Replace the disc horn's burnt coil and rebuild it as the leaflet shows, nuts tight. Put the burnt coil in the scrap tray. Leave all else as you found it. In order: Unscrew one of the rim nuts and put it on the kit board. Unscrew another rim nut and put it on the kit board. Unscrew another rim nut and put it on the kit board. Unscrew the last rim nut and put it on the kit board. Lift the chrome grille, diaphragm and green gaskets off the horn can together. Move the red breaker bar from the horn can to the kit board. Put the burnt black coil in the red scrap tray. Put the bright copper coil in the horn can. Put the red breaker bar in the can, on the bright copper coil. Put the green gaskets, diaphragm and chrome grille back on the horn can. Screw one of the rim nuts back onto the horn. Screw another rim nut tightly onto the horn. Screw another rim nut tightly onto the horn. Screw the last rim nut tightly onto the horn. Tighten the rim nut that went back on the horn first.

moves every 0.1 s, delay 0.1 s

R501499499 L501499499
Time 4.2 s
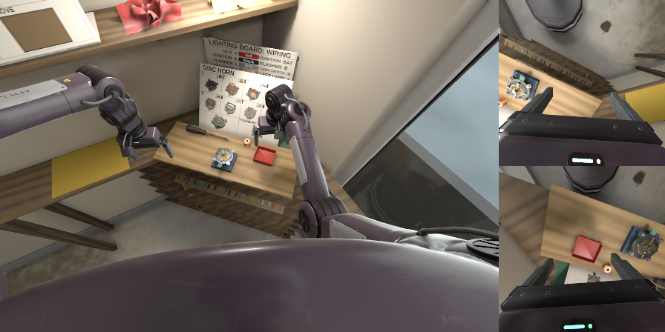C560 R522654366500600500400500491110e543613280 L416645345500600500400500491110e387549282

L505502498500504500500
L512508496500511500500
L522516495500520501500
L531523494501529501500
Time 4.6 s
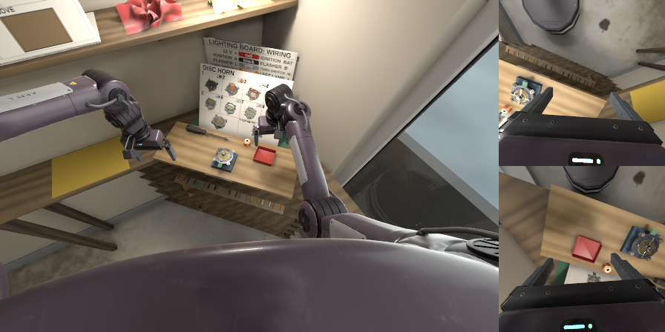C560 R522654366500600500400500491110e543613280 L421649344500600500400500508110e389550284

L533525493500531500500
L529522493500528500500
L522515496501521500500e514505513
L514510496500513500500e511501509
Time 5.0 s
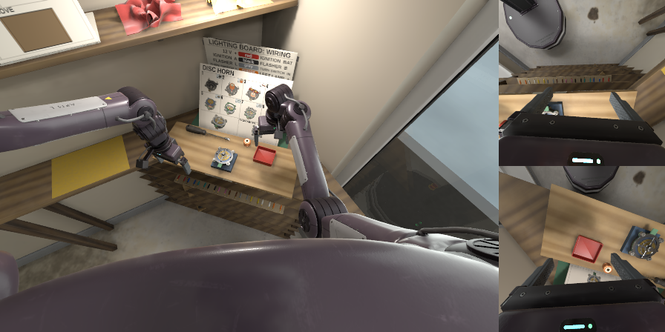C560 R522654366500600500400500491110e543613280 L433659342499600500412500548110e394553289

L508504497500507500500
hold
R501500498
hold
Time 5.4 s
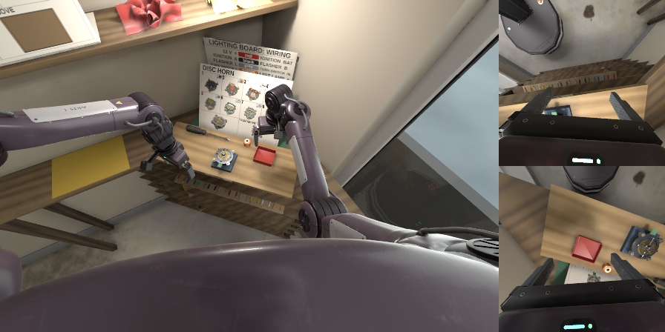C560 R522654366500600500400500491110e543613280 L435661341500600500415500553110e396553291

hold
hold
hold
L501498498
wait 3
B502504500
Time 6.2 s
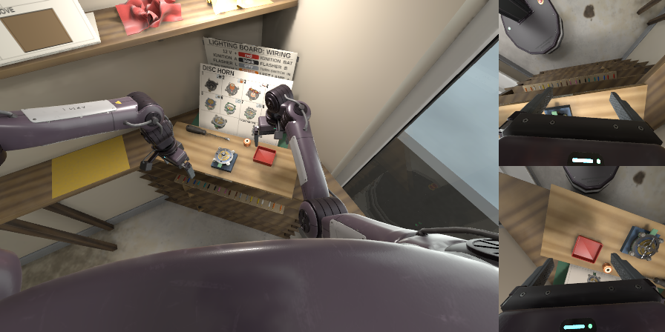C560 R522654366500600500400500491110e543613280 L435660341500600500415500553110e396553290

B508515500
B515529500
L496502501500500499500 B521539501
B523543501
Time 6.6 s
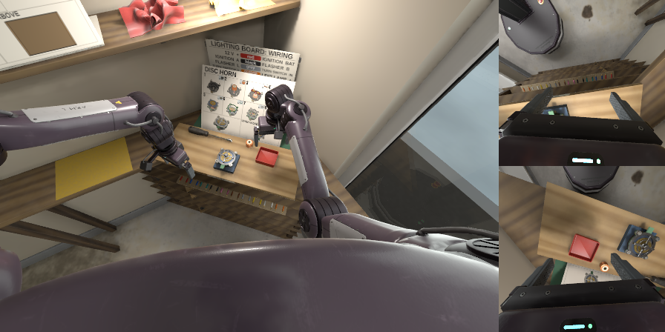C560 R521654367499600500400499491110e540613282 L433660342499600500415499553110e392553292

B521541501
B517533501
B510519500
hold
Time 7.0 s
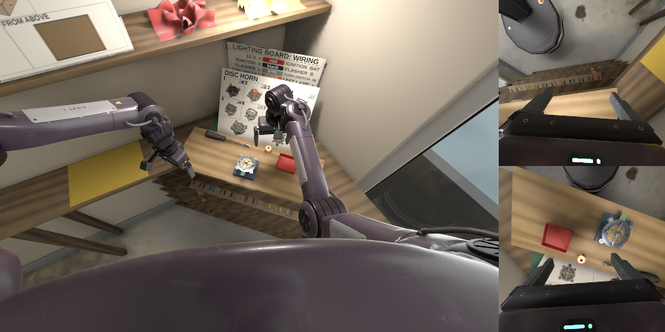C560 R524654365501600500400501491110e546613278 L437661340501600500415501553110e399553289

hold
hold
hold
hold
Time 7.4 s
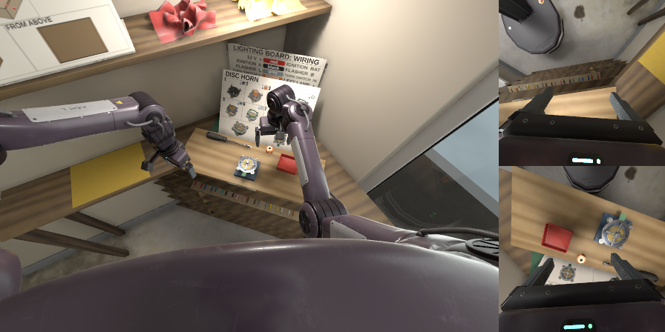C560 R522654366500600500400500491110e541613281 L435660341499600500415499553110e394553291

hold
hold
hold
hold
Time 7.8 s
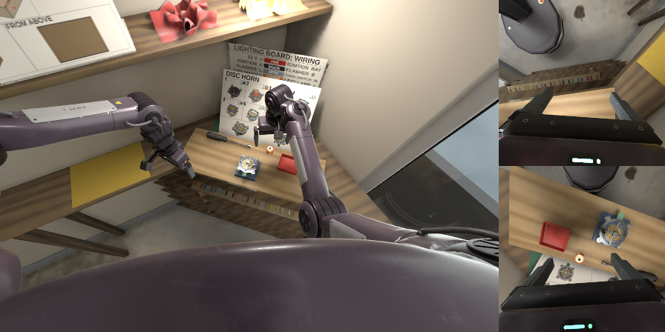C560 R523654366500600500400500491110e544613280 L435661341500600500415500553110e397553290

hold
R501499499
R499497502502500499500
R497494507504500499500
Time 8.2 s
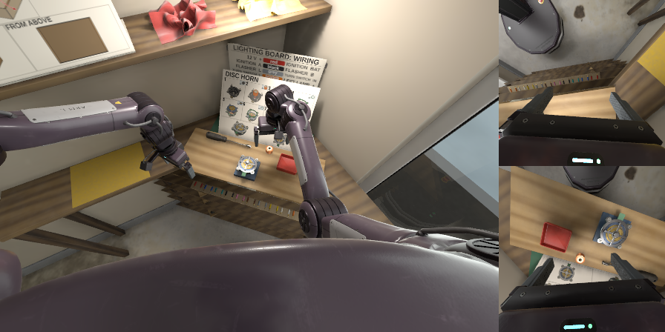C560 R522654366500600500400500491110e543613280 L435660341500600500415500553110e395553290

R496490512507500498500
R494485516511500497500
R492481519514500498500
R487478521516499498500e511492514
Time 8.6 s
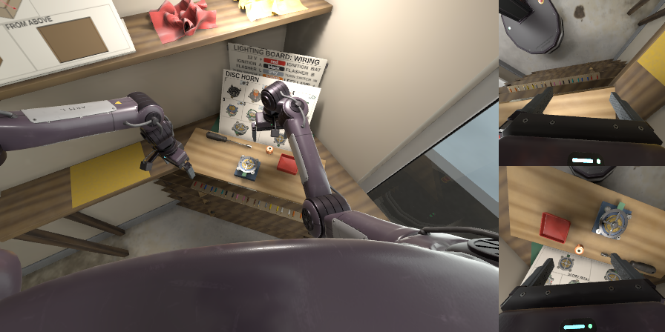C560 R519649372504599513400505492110e547612282 L435661341500600500415500553110e396553290

R482476521517497498500e513490517
R478476519517496499500e515490516
R473478515518495501500e518490516
R470481509517494503500e520488516
